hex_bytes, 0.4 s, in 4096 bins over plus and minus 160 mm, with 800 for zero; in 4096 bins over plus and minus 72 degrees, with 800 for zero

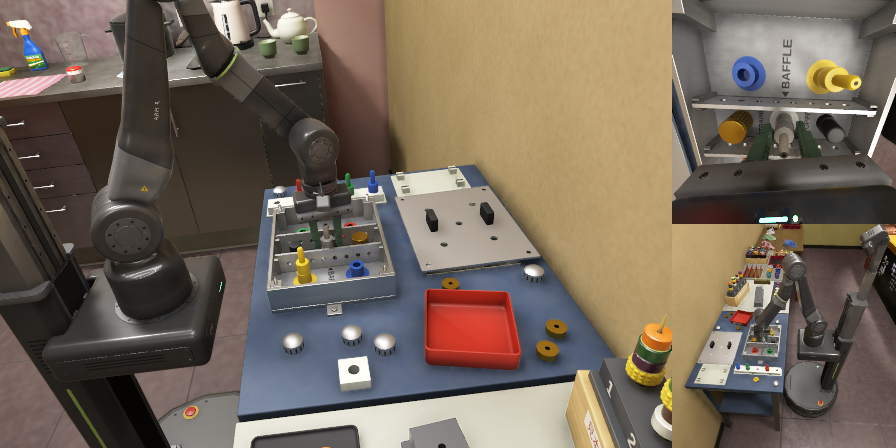R -74 566 805, 0 100 0, -98 0 -20, 34. Base. Camera 608, -5 54 84, 100 10 0

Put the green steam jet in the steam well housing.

7D97E469F7FD7FF7F9B04800800800
